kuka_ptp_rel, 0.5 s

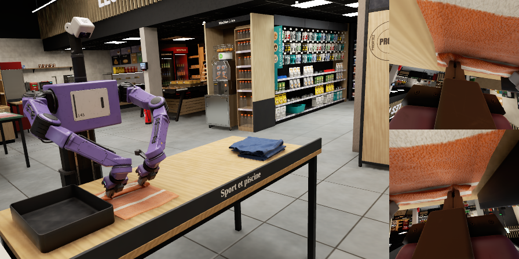R joints 77 17 63 63 -22 -106 74, 414 -106 837, -67 2 -74, -2 -100 -1, 5. L joints 78 7 60 56 -18 -107 73, 417 62 838, -67 1 -75, -2 -100 0, 5. Torso joints 831. Base. Camera 1599 -706 1361, -70 68 -20, 71 71 -7

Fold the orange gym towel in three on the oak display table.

R: PTP_REL {A1 -1.29, A2 -4.11, A3 -0.99, A4 -8.78, A5 11.49, A6 -11.45, A7 2.31}
R: GRIP(6.9)
L: PTP_REL {A1 -2.69, A2 -4.74, A3 -0.53, A4 -11.32, A5 12.22, A6 -14.02, A7 3.20}
L: GRIP(6.4)
